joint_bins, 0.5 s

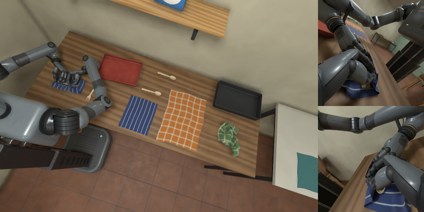R joints 36 16 -37 73 105 -99 -15, 383 40 52, -91 5 -40, 6 100 -1, 0, tips 17 41 122, 24 54 123, 6 52 123, -14 43 56. L joints 39 39 -47 72 124 -108 -30, 388 146 51, -93 4 -37, 4 100 1, 8, tips 17 -35 123, 25 -60 125, 6 -60 124, -13 -41 60. Torso joints 707. Base. Camera -1 -585 1146, 35 -2 -94, 24 -96 11

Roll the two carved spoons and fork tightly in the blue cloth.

128 128 128 129 128 128 128 0 128 128 128 128 128 128 128 128 128 128 128 128 142 129 115 114 138 128 119 132 128 132 128 129 123 127 128 120 128 128 129 129 128 128 128 128
